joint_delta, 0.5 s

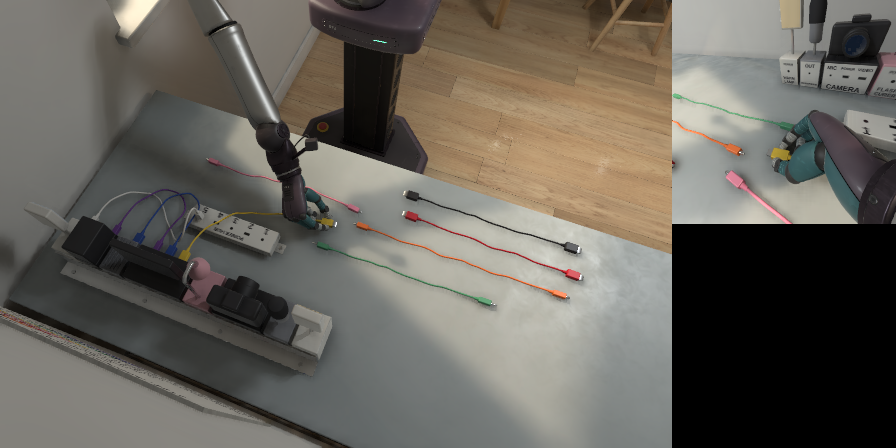R joints 51 88 51 102 -38 -3 -1, 540 101 794, -9 65 -75, 99 13 0, 5, tips 16 31 124, 16 59 125, 7 44 66, -10 40 58, -21 40 53. Torso joints 733. Base. Camera 969 316 1797, -39 -17 -90, -37 93 -1

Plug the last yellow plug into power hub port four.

R470390490526521522511495t501512497i502489496m500501497r499501499l500501499 B500500500
